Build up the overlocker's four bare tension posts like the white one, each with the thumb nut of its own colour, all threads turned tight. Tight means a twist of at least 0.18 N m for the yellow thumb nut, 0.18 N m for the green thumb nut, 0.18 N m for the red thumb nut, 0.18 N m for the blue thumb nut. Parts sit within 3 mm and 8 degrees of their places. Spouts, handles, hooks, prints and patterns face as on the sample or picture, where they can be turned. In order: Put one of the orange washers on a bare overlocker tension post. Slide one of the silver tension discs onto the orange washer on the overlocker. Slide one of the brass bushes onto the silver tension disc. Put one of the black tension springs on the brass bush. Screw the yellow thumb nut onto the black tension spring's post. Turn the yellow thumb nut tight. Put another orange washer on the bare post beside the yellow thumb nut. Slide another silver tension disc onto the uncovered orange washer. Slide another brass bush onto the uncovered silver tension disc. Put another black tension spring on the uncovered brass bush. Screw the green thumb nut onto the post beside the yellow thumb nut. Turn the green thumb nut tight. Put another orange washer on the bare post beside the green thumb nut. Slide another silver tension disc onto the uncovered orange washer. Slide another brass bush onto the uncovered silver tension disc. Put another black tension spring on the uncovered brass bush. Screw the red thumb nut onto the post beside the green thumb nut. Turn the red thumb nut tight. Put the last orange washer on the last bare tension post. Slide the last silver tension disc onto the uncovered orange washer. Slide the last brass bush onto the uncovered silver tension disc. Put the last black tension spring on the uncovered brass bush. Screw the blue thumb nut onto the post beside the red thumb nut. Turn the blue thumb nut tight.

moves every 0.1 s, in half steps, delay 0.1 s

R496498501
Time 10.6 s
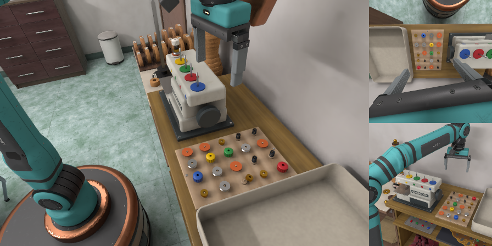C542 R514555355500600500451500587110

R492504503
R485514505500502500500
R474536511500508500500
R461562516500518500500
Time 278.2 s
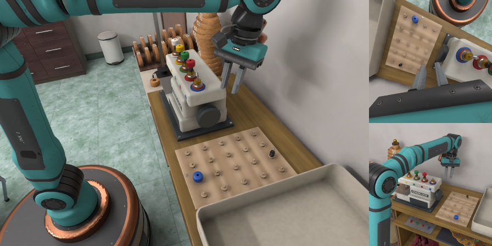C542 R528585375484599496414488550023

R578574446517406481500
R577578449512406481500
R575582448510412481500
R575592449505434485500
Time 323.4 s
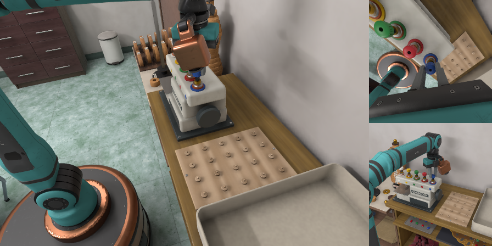C542 R504577392500600500596500471025

hold
hold
hold
R497498499500502500514
hold
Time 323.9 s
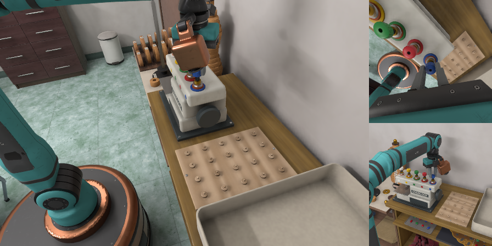C542 R504577392500600500596500470026

hold
R497498499500502500500
R498492501
R498482501
R498460501
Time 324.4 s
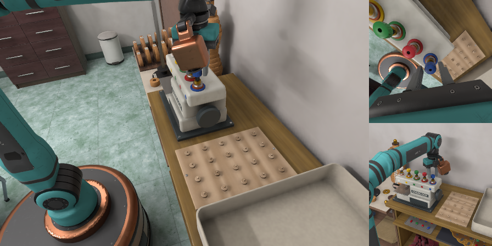C542 R504576392500600500595500470039

R498432501
R497410499
R497400499
R497408499
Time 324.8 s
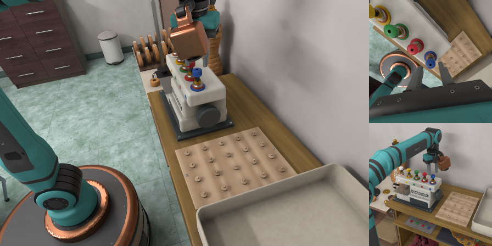C542 R504566392500600500595500469039

R498426501
R498452501
hold
hold
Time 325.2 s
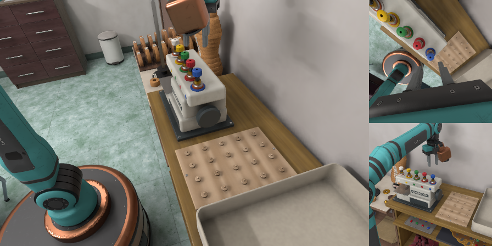C542 R504555392500600500595500469039

R496494499
hold
hold
R498498501
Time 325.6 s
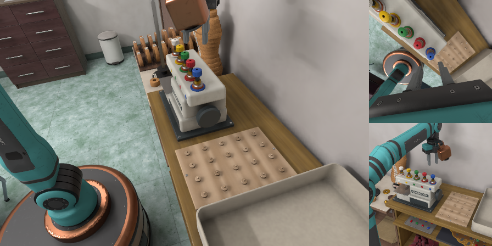C542 R504554392500600500595500469039

hold
hold
hold
hold
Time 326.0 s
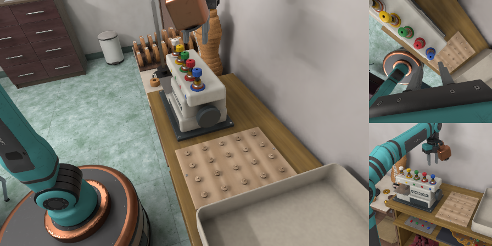C542 R504554392500600500595500469039

hold
hold
hold
hold
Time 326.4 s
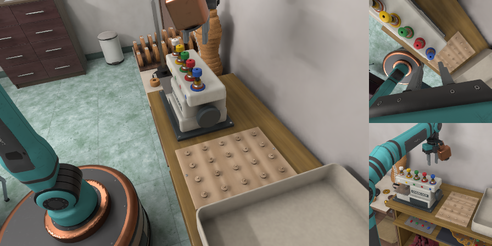C542 R504554392500600500595500469039

done
